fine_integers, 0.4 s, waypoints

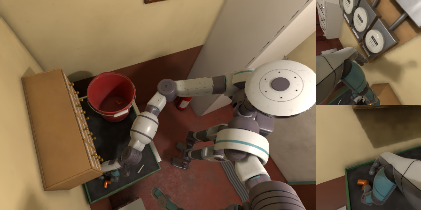R 596 534 37, -8 56 -82, 99 14 0, 22, tips 24 28 133, 25 87 135, 9 54 92. L 364 574 738, 87 -5 -49, 20 -88 44, 119, tips 21 14 152, 30 -130 154, 6 -130 154. Camera 437 516 1202, 3 -44 -90, -93 -33 13
59605,53377,3664,-17253,-19908,-5370,2231,2421,2794,13295,2517,8745,13461,859,5384,9224,36395,57446,73831,24242,5766,13876,11900,2139,1353,15194,2993,-12959,15360,576,-13009,15448

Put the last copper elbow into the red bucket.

59539,56740,1597,-17279,-19909,-5399,1866,2427,2970,13296,2518,8578,13470,858,5357,9296,36444,57483,73802,24236,5761,13871,11900,2137,1348,15195,2993,-12954,15362,576,-13005,15450
